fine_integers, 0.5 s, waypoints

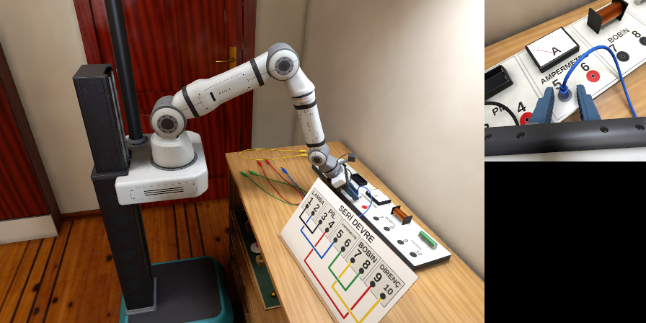R 724 -131 51, 65 -27 -71, -38 -92 1, 32. Base. Camera 85 -1037 817, 18 83 -53, 98 -20 2
72387,-13090,5098,27163,-5337,11197,3209,0,0,0

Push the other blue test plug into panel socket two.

68393,-9782,13352,28612,-8760,9832,3209,17,0,0
